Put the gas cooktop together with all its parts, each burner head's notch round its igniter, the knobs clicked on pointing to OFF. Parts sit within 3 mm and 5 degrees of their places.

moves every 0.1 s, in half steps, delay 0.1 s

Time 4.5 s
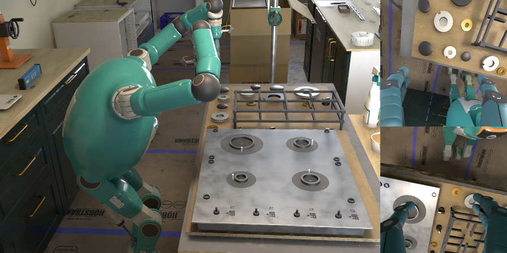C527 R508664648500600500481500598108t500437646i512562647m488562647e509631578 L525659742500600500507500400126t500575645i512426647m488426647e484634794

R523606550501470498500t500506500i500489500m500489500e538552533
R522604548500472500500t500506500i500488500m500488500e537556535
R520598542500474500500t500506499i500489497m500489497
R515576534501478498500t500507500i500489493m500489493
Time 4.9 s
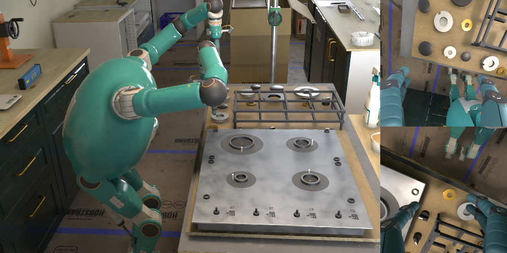C527 R513687659501600499461501592086t500445646i512548647m488548647e516642586 L525659742500600500507500400126t500575645i512426647m488426647e484634794

R510550522503486499500t500508500i500487486m500487486
R506524511502494501500t500509497i500495493m500495493
R503508504500498500500t500509493i500496493m500496493
Rt500509490i500498495m500498495
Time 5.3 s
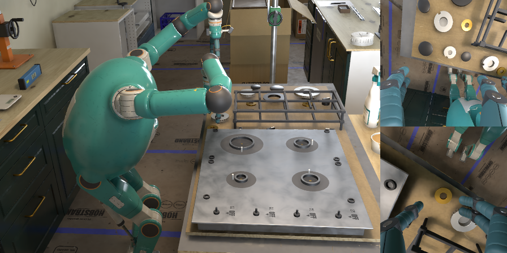C527 R515697663501600500452500588063t500455644i512535636m488535636e518647589 L525659742500600500507500400126t500575645i512426647m488426647e484634794

Rt500508491
Rt500504494i500499498m500499498
Rt500502496
R500502500t500502496
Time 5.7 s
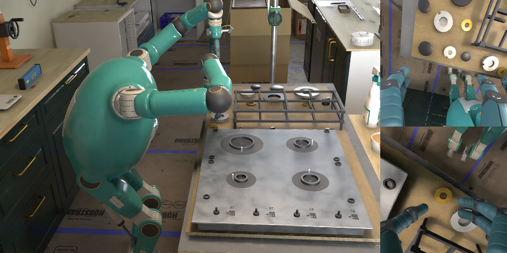C527 R515697663501600500452501588051t500465634i512532631m488532631e518647589 L525659742500600500507500400126t500575645i512426647m488426647e484634794

R500514500t500503501i500496499m500496499
R500530500t500499501i500500501m500500501
R500546500t500501500i500499500m500499500
R503556499t500500497i500502500m500502500
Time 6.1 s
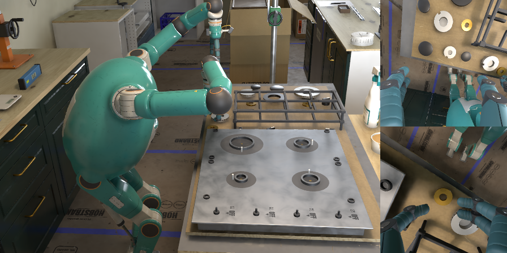C527 R515701663501600500452501588048t500466633i512531631m488531631e519650589 L525659742500600500507500400126t500575645i512426647m488426647e484634794

R503552499i500501500m500501500
R500540500t500500499
R500528500
R500518500
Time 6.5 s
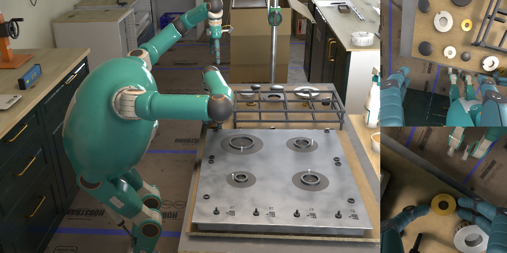C527 R516711663501600500452501588049t500466630i512532631m488532631e519656588 L525659742500600500507500400126t500575645i512426647m488426647e484634794

R500508500
Ri500501501m500501501
hold
R501508498500500500500
Ri500502501m500502501
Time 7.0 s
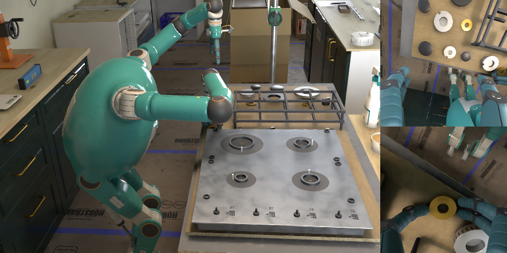C527 R516712663501600500452500588048t500466630i512532630m488532630e519656588 L525659742500600500507500400126t500575645i512426647m488426647e484634794

Rt500504500i500496501m500496501
Rt500505500i500495500m500495500
hold
Rt500506500i500495500m500495500
